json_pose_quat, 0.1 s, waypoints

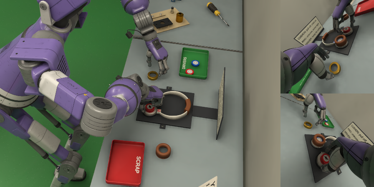R 448 -25 39, 0 0 -100, 71 71 0, 48, tips 15 15 124, 24 78 126, 6 78 125, -10 40 66. L 439 189 49, 0 0 -100, -80 60 0, 56, tips 14 -11 124, 24 -82 125, 6 -82 125, -10 -42 62. Base. Camera 556 -1113 1274, -9 68 -73, 99 17 3
{"right": {"position": [0.448, -0.025, 0.039], "rotation": [0.000, -0.382, -0.924, 0.000], "gripper": 0.048, "thumb": [0.015, 0.015, 0.124], "index": [0.024, 0.078, 0.126], "middle": [0.006, 0.078, 0.125], "ring": [-0.010, 0.040, 0.066]}, "left": {"position": [0.439, 0.189, 0.049], "rotation": [0.001, 0.447, -0.895, 0.000], "gripper": 0.056, "thumb": [0.014, -0.011, 0.124], "index": [0.024, -0.082, 0.125], "middle": [0.006, -0.082, 0.125], "ring": [-0.010, -0.042, 0.062]}, "base": [0.000, 0.000, 0.000]}

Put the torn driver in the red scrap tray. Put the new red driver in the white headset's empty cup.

{"right": {"position": [0.449, -0.024, 0.038], "rotation": [0.002, -0.382, -0.924, 0.000], "thumb": [0.015, 0.016, 0.124], "middle": [0.006, 0.079, 0.125]}, "left": {"position": [0.516, 0.212, 0.069], "rotation": [0.002, 0.663, -0.749, 0.000], "thumb": [0.015, -0.011, 0.124], "index": [0.024, -0.083, 0.125], "ring": [-0.010, -0.040, 0.066]}, "base": [0.000, 0.000, -0.001]}
